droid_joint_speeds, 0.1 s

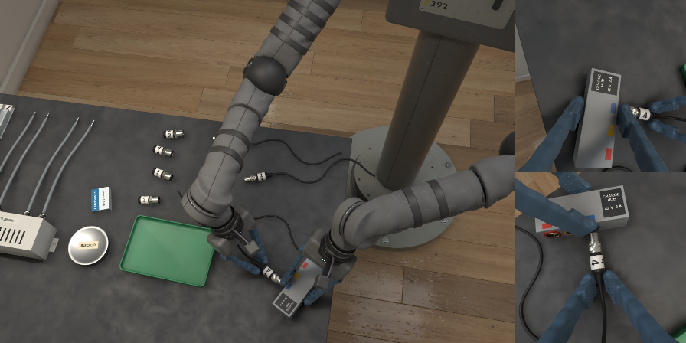R joints 49 22 -21 57 89 -110 -31, 681 -259 18, 13 40 -91, 96 -29 1, 11. L joints 71 -4 -86 50 -137 61 29, 703 -149 34, 43 -32 -85, -29 -93 21, 49. Camera 956 -63 1167, -38 -22 -90, -37 93 -7

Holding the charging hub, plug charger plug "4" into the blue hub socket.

[0.02, -0.02, -0.01, -0.02, -0.02, 0.01, 0.01, 1.00, 0.00, 0.00, 0.00, -0.01, 0.00, 0.00, 0.00, 0.68]
